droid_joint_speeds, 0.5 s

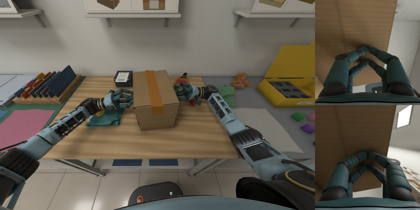R joints 34 30 -20 63 136 -89 -89, 532 -159 139, -1 98 17, 0 -17 98, 3, tips 19 -8 130, 19 10 131, -19 11 131, -19 -9 131. L joints 49 41 -63 74 -12 63 -107, 528 58 139, 2 -99 17, 0 17 99, 1, tips 19 10 131, 19 -8 130, -19 -8 130, -19 10 131. Torso joints 636. Base. Head -9 49. Camera 131 -12 513, 65 -10 -75, -15 -99 0

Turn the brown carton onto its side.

[-0.03, 0.05, 0.04, 0.17, 0.03, 0.07, 0.16, 0.93, 0.000, -0.003, 0.000, 0.000, 0.000, 0.000, 0.000, 0.000, 0.000, 0.000, -0.003, 0.001, 0.03, 0.07, 0.02, 0.14, 0.02, -0.08, 0.11, 0.92, 0.000, 0.000, 0.000, 0.000, -0.005, 0.002, 0.000, -0.007, 0.002, 0.000, 0.000, 0.000, 0.000, 0.000, 0.000, 0.000, 0.00, 0.00]
